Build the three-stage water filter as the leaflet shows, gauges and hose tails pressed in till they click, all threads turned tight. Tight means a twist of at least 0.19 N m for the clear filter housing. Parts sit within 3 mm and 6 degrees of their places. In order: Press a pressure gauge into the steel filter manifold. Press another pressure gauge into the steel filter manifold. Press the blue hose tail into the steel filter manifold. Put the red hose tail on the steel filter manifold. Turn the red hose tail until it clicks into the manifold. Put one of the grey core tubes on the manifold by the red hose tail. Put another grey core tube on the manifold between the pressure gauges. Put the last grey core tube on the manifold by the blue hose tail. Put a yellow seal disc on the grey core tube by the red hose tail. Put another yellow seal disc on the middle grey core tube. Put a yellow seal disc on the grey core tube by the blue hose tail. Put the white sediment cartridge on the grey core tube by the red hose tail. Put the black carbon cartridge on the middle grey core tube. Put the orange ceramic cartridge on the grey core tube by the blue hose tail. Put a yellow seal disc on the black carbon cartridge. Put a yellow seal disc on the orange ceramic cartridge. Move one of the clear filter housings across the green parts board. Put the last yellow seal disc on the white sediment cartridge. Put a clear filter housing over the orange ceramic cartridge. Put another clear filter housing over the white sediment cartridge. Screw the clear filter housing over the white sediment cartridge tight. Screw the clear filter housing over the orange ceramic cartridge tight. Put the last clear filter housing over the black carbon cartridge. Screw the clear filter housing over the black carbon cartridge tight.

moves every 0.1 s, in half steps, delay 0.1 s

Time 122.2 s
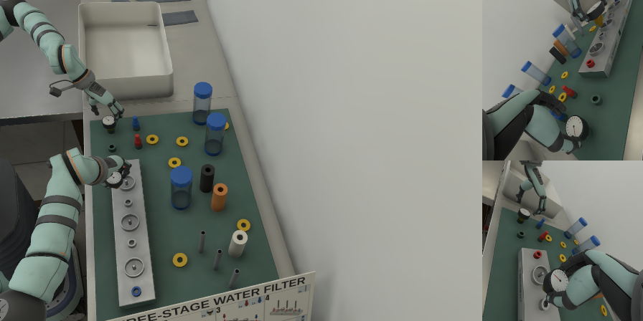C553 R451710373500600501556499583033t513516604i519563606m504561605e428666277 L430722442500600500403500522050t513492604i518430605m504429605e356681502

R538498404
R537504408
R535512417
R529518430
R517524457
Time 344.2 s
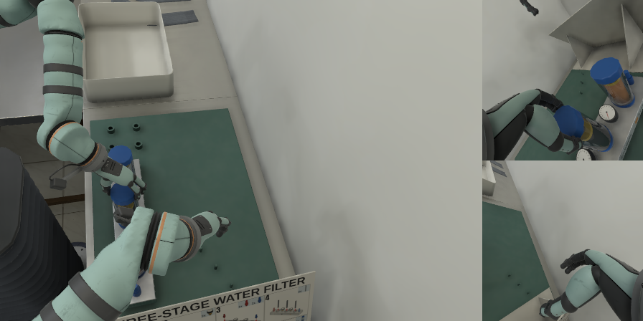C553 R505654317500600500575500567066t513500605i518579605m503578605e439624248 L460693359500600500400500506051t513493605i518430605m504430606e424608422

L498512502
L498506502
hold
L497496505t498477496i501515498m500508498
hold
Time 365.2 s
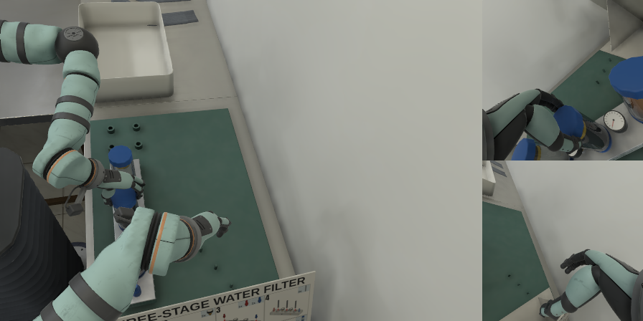C553 R505654317500600500575500567066t513500605i518579605m503578605e439624248 L460697358500600500408500460051t513492605i518429605m503428605e429643423

L496498501500572500500
L496498503498586500500
L496498503498596500500
L496498503500600500500
L498498502500600500500
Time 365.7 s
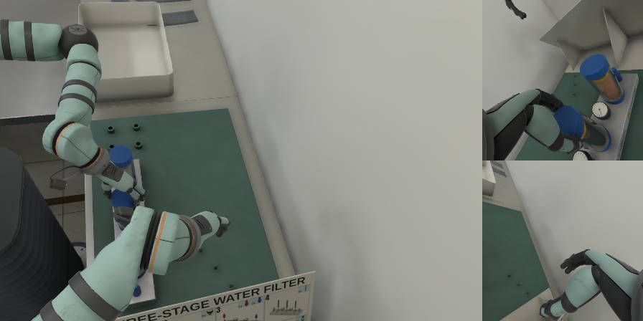C553 R505654317500600500575500567066t513500605i518579605m503578605e439624248 L460698359499600500407499537051t514492605i518429605m503428605e422654442

L498500500498600500500
L498498502498600500500t498486499
L500498502498600500500e501514492
L500498500498600502500
L500498500498600502500
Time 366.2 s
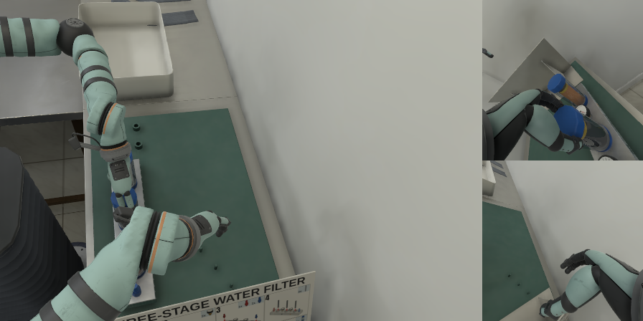C553 R505654317500600500575500566066t513500605i518579605m503578605e439624248 L460698359500600501467499594051t514493605i518430605m503429605e420656445

L500498500498602500500
L500498498500602500500
L500498498500600502500
L500498498500592502500
L499496496500582500500t497489499i499506500m500503500
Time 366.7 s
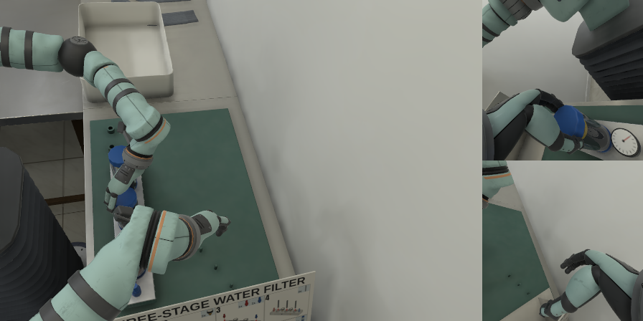C553 R505654317500600500575500567066t513500605i518579605m503578605e439624248 L460698359500600500557500582051t515493605i518430605m504430605e426656428

L497496496500560500500t499496500i500502500m500501500
L497498496500536500500t499501500i500499500m500499500
L497498496502506500500t499502500i500499500m500499500
L498496498502478500500t498502500i500498500m500498500
L496496501502450500500t499502500i500498500m500497500
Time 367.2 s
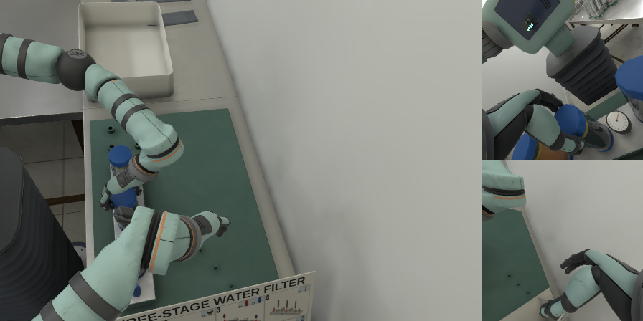C553 R505654317500600500575500567066t513500605i518579605m503578605e439624248 L460698359500600500587500549054t516495605i519428605m504429605e429653416

L495496505500428500500t498505500i500494500m500494500
L495496505500414500500t498505500i499495500
L496498503500404500500t498503500m500496500
L496498503498400500500t499500500
L496496501498398500500
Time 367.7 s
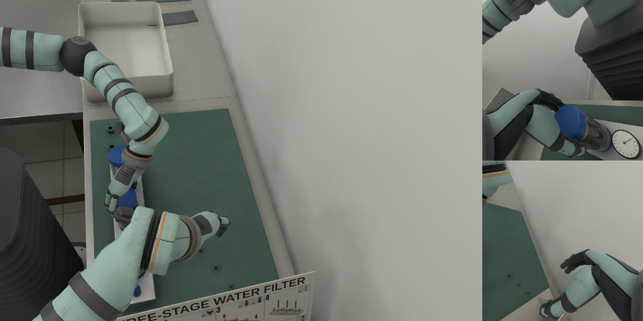C553 R505654317500600500575500567066t513500605i518579605m503578605e439624248 L460698359500600501536499593066t513501605i518423605m503423605e424657434

L498496500500398500500t500498500
L498498500500400500500e490478534
L498498500498402498500
L498496500498400498500
L498496502500400500500
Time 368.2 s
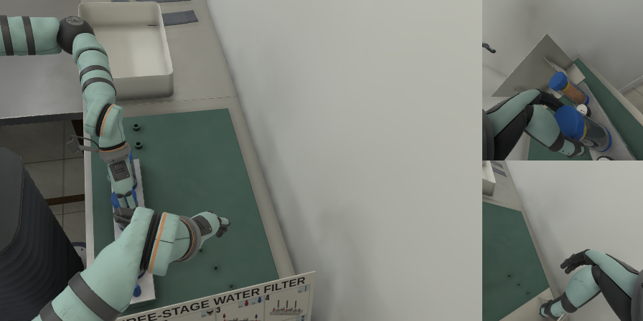C553 R505654317500600500575500567066t513500605i518579605m503578605e439624248 L460698359499600500437499577064t513499605i518423605m503422605e421652445

L498496502500400500500t500498500i500503500m500503500
L498496500500398498500t500496500i500505500m500505500
L500496500502400498500i500505500
L500496500502408500500t499496500i500505500m500505500
L498496500502418500500t499496500i500505500m500505500
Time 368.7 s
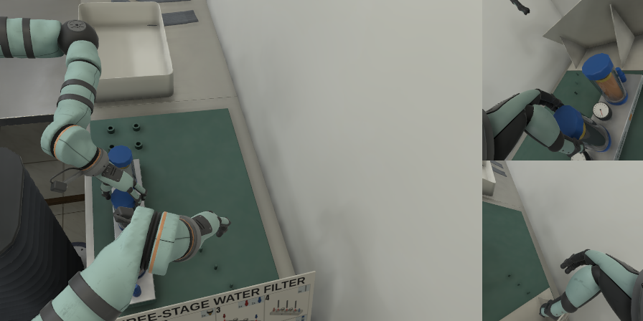C553 R505654317500600500575500567066t513500605i518579605m503578605e439624248 L460698358499600499400499494057t513496605i518427605m503427605e428645430

L496496503502440500500t500496500i500501500m500501500
L495496505502464500500t500496500m500499500
L495496505502492500500t500499500i500502500m500501500e501504492
L496496503500520500500t500494500i500507500m500504500
L496498503500548500500t500489499i499510499m500506499
